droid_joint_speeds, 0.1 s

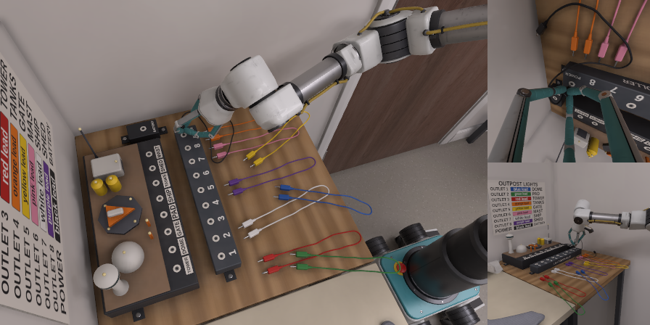R joints 35 44 -38 86 22 -78 -44, 692 -497 70, 42 -36 -83, 39 90 -19, 4, tips 0 -12 199, 2 1 198, -8 7 199. Torso joints 422. Base. Camera 756 39 802, -20 -47 -86, -95 32 5

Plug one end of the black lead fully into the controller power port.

[0.00, -0.01, -0.02, -0.04, 0.00, 0.04, -0.04, 1.00, 0.000, 0.000, 0.000, 0.000, 0.000, 0.000, 0.000, 0.000, 0.000, 0.000, 0.000, 0.000, 0.00]
